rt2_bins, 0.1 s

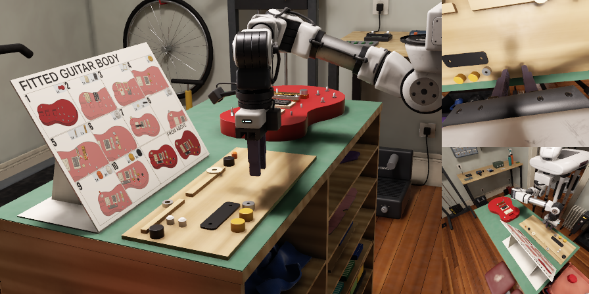R 491 375 944, -1 -1 -100, 14 -99 1, 27. Base. Camera 70 1304 1335, 45 -83 -32, -89 -46 -5

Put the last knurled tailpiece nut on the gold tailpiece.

0 125 143 124 128 128 138 191 128 128 128
